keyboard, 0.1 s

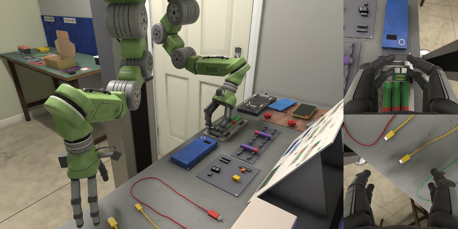R -211 454 473, 4 100 0, 10 0 -100, 126, tips 18 -74 147, 18 74 147, -18 74 147, -18 -74 147. L 156 483 886, -41 83 -38, -75 -8 65, 24, tips 18 20 146, 18 -20 147, -18 -22 147, -18 22 147. Base. Camera 537, -1 44 90, 100 3 0

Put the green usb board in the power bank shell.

L> f1
